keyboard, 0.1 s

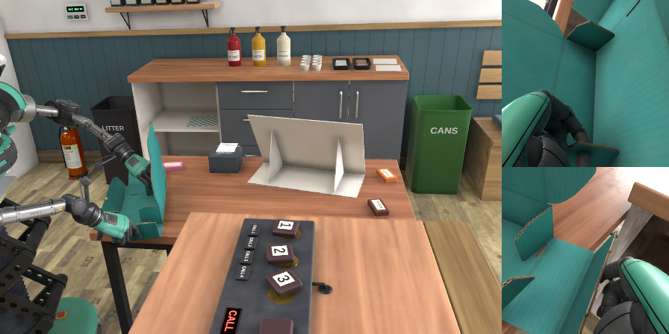R -444 777 1178, -18 90 40, 98 12 16, 72, tips 15 -12 123, 15 106 123, 6 44 75, -10 40 67, -21 39 60. L -408 780 1499, 48 87 7, -49 21 85, 0, tips 14 -35 106, 20 -49 106, 6 -46 61, -10 -43 56, -22 -42 51. Base. Camera 814, -2 43 90, 100 5 0

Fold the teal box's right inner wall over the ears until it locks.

R> a5 r6 w5 e1 l1
